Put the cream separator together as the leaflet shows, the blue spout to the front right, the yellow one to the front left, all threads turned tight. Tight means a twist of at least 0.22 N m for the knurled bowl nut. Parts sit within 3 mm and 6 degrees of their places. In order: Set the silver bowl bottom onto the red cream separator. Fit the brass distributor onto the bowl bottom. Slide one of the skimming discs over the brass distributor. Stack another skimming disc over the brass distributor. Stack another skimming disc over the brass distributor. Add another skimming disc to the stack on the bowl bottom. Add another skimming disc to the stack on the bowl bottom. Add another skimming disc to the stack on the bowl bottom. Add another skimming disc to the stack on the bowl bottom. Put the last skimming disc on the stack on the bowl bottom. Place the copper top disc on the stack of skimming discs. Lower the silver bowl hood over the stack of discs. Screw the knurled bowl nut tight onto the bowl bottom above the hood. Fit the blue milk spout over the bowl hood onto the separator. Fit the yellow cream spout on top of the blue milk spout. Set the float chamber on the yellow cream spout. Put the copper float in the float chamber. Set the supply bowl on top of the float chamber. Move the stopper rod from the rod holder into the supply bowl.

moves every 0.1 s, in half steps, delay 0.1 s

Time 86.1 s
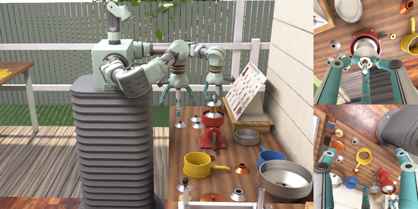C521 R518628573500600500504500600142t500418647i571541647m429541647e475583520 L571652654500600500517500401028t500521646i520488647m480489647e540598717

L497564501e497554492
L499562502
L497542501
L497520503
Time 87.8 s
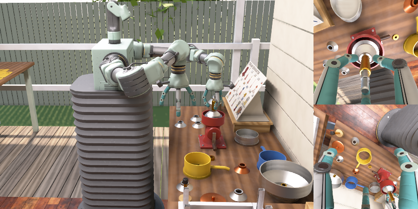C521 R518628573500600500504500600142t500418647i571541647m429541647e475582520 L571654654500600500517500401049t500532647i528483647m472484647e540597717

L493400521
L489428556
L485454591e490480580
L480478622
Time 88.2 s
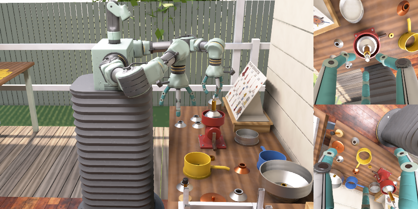C521 R518628573500600500504500600142t500418647i571541647m429541647e475582520 L570639658500600500517500401056t500536646i531482647m469482647e539588724

L478494634
L476504638
L475512635
L476522633
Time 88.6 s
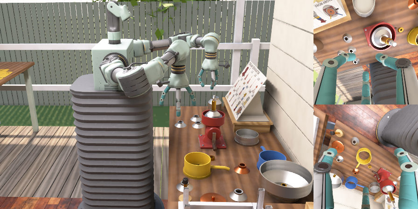C521 R518628574500600500504500600142t500418647i571541647m429541647e475583520 L567638681501600500517500401056t500536646i531482647m469482647e534589746

L477530631
L477540630e446532601
L479550626
L479564620
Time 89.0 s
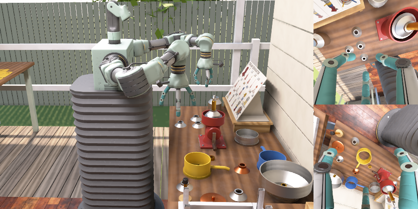C521 R518628573500600500504500600142t500418647i571541647m429541647e475583519 L564643703500600500517500401056t500536646i531482647m469482647e525593764

L480574613
L480588602
L483598591
L487608577
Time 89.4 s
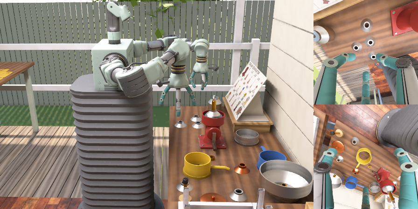C521 R518628574500600500504500600142t500418647i571541647m429541647e475583520 L561657722500600500517500401056t500536646i531482647m469482647e514601777

L488616564
L491624553
L492628540
L495630528
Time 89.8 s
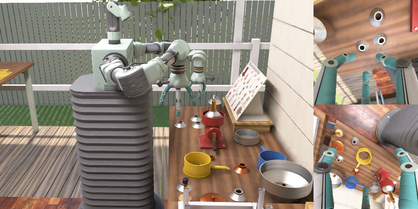C521 R518628574500600500504500600142t500418647i571541647m429541647e475583520 L559677732500600500517500401056t500536646i531482647m469482647e508611781

L494626519
L495606511
L496582505
L497546501
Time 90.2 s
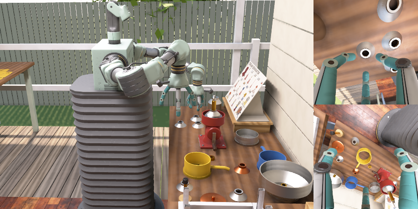C521 R518628574500600500504500600142t500418647i571541647m429541647e475583520 L558698736500600500517500401056t500536646i531482647m469482647e507620780

L498520499
L498504499
hold
hold
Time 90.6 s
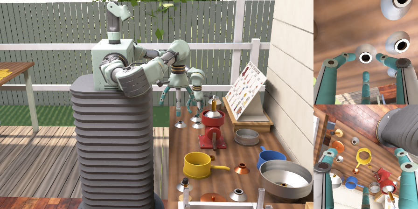C521 R518628574500600500504500600142t500418647i571541647m429541647e475583520 L558702736500600500517500401056t500536646i531482647m469482647e507622779

hold
hold
hold
L498496499
L499496497
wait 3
L499510502t500496500i496503500m504502500
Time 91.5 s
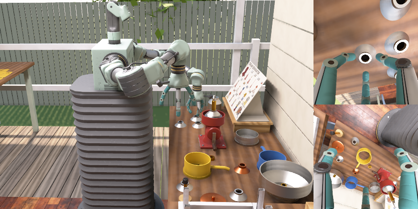C521 R518628574500600500504500600142t500418647i571541647m429541647e475583520 L558702735500600500517500401056t500536646i531482647m469482647e507622779

L500524500i495503500m505503500
L498534499t500496500
L498534499t500496500i495503500m505503500
L497522501t500496500i495503500m505503500
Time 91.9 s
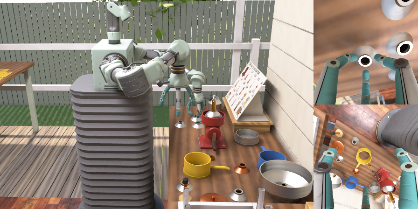C521 R518628574500600500504500600142t500418647i571541647m429541647e475583520 L559707735500600500517500401045t500531646i526485647m474485647e507625778

Lt500496500i495503500m505503500
Lt500496501i495503500m505503500
Lt500496501i495503500m505503500
Lt500495500i495503500m505503500
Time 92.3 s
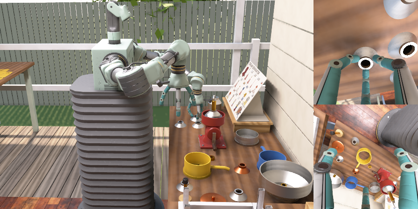C521 R518628574500600500504500600142t500418647i571541647m429541647e475583520 L558709735500600500517500401034t500526647i522488647m479488647e507625777

Lt500494499i499500499m501500499
Lt500498499i497501499m503501499
Lt500493497i489505495m510505495
Lt500488495i482510491m518510492
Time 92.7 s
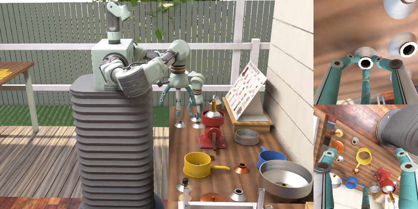C521 R518628574500600500504500600142t500418647i571541647m429541647e475583520 L558709735500600500517500401031t500524647i521489647m479488647e507625777

Lt500484493i477512488m522513488
Lm521512489
hold
L498490499i479510489
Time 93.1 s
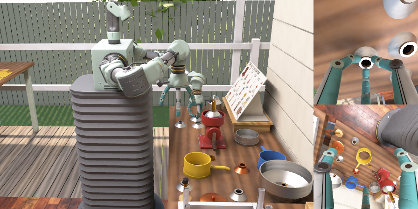C521 R518628574500600500504500600142t500418647i571541647m429541647e475583520 L558708735500600500517500401029t500523646i520490647m480489646e507625777

L497470501
L498438499
L499402497
L499376491
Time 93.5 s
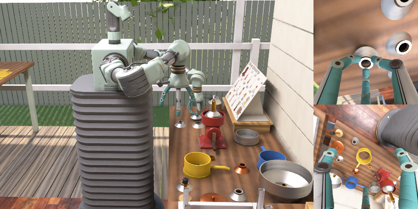C521 R518628574500600500504500600142t500418647i571541647m429541647e475583520 L558700735500600500517500401029t500522646i520489647m481489646e507621779

L500362485
L501360477
L503360467
L505362457
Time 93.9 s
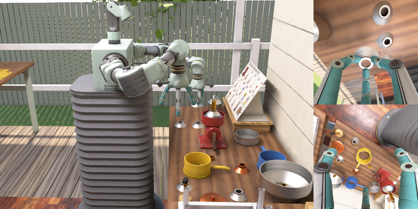C521 R518628574500600500504500600142t500418647i571541647m429541647e475583520 L559677732501600500517500401028t500522646i520489647m481489646e509609781

L506364446
L509372434t500486494i478510489
L510380421
L513390408e561450433
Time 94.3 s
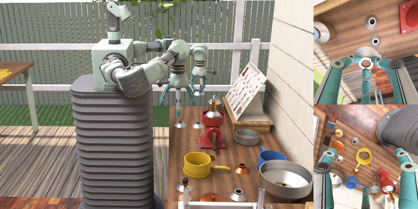C521 R518628574500600500504500600142t500418647i571541647m429541647e475583520 L561655721500600500516500401028t500522646i520489647m480489646e516598776

L514400395
L516414385
L517428379
L517440373
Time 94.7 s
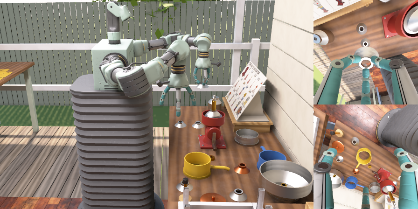C521 R518628574500600500504500600142t500418647i571541647m429541647e475583520 L564640702500600500517500401028t500522646i520489647m480489646e526590761

L518452366
L520464363
L520474363
L520484363e538494364
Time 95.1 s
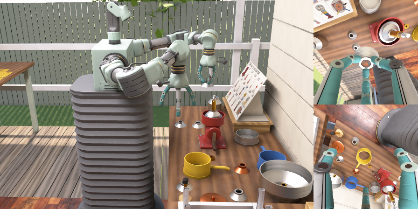C521 R518628573500600500504500600142t500418647i571541647m429541647e475583520 L567634679500600500517500401028t500522646i520489647m480489646e535585741

L520492363
L515502378
L512516405
L505518441
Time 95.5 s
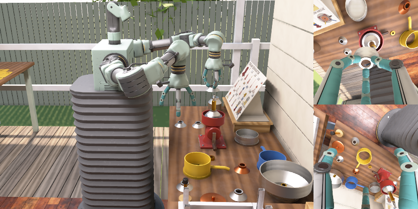C521 R518628573500600500504500600142t500418647i571541647m429541647e475583520 L571634657500600500517500401028t500522646i520489647m480489646e539585720

L503514473i478509489
hold
hold
hold
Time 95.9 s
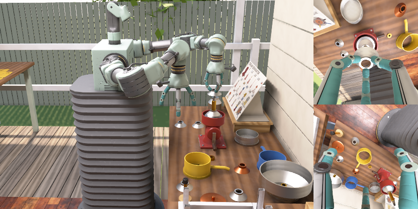C521 R518628574500600500504500600142t500418647i571541647m429541647e475583520 L571636654500600500517500401028t500522646i520489647m480489646e540586716

hold
hold
hold
hold
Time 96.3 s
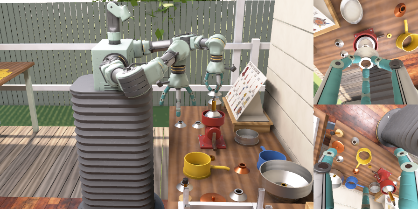C521 R518628573500600500504500600142t500418647i571541647m429541647e475583520 L571636653500600500517500401028t500522646i520489647m480489646e540586716

L496498505
hold
hold
hold
L498514504
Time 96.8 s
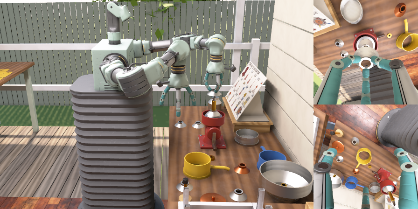C521 R518628573500600500504500600142t500418647i571541647m429541647e475583520 L571636654500600500517500401028t500522646i520489647m480489646e540586717

L498532504m521510489
L498550504
L498554504
L498550504
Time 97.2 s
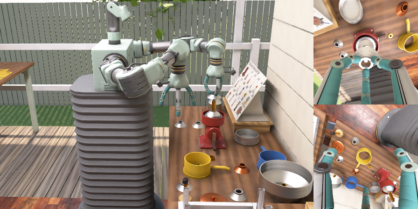C521 R518628573500600500504500600142t500418647i571541647m429541647e475583520 L571643654500600500517500401028t500522646i520489647m480489646e540591717

L498542504
L497536503
L497534503
L497542503e501540494
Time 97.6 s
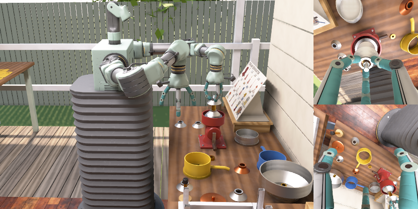C521 R518628573500600500504500600142t500418647i571541647m429541647e475583520 L571650654500600500517500401028t500522646i520489647m480489646e540596718

L499550502
L497558503
L497558503
L497540503
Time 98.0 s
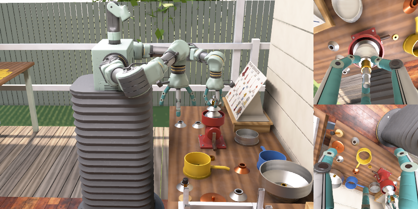C521 R518628573500600500504500600142t500418647i571541647m429541647e475583520 L571660654500600500517500401028t500522646i520489647m480489646e540603718

L497520503
hold
hold
hold
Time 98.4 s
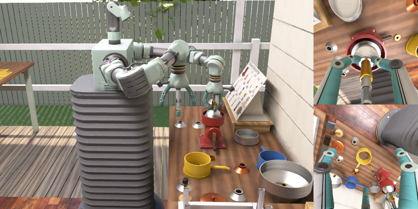C521 R518628573500600500504500600142t500418647i571541647m429541647e475583520 L571663654500600500517500401028t500522646i520489647m480489646e540605718

L499498502t500490496i483507492m516508493
L499496502t500496499i494502498m506503498
Lt500501500i501500500m499500500
L497490503t500502500i502499500m498499500
L497468503t500503500i503499500m497498500
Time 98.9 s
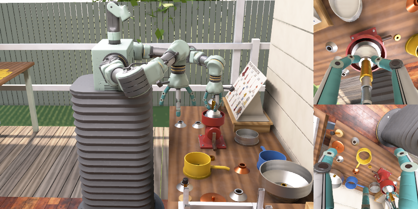C521 R518628573500600500504500600142t500418647i571541647m429541647e475583520 L571662654500600500517500401032t500524647i521488647m479488647e540605717

L497442503t500504500i503498500m497498500
L499408502t500511500i510494500m491494500
L497390503
L491390511
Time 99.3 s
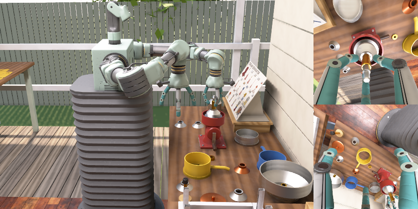C521 R518628573500600500504500600142t500418647i571541647m429541647e475583520 L571650654500600500517500401049t500533647i528484647m472484647e540596718

L480408526
L460436557e494470556
L442462586
L428486606
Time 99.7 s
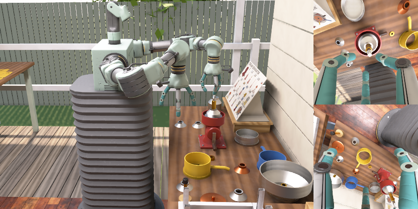C521 R518628573500600500504500600142t500418647i571541647m429541647e475583520 L566637661501600500517500401056t500536647i532482647m469482647e539588726

L423502615
L421514614
L422524612
L423536609
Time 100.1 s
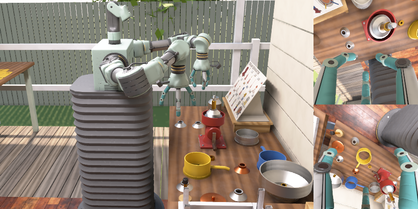C521 R518628574500600500504500600142t500418647i571541647m429541647e475583520 L554639681501600500517499401056t500536647i532482647m469482647e533591747

L427550606
L431564601e442552599
L437578593e439560591
L443592582e438568578
